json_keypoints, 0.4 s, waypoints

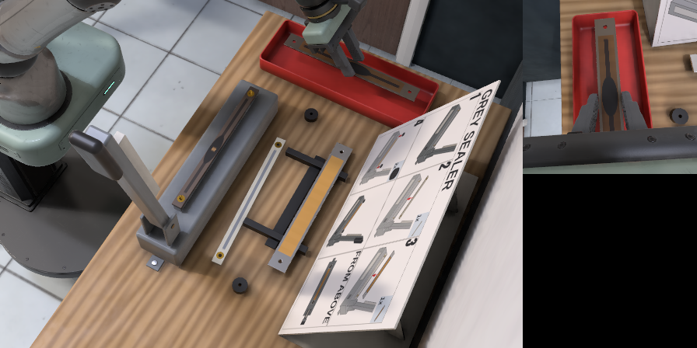R 606 288 62, 55 -1 -84, -2 -100 0, 31. Camera 838 -514 1097, -23 43 -87, 88 47 0
{"arm": {"points": [540.2, 289.8, 162.6, 606.6, 313.6, 62.2, 605.6, 262.7, 62.4]}}

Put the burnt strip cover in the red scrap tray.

{"arm": {"points": [539.4, 291.1, 137.4, 605.5, 310.7, 37.0, 605.2, 269.7, 37.2]}}
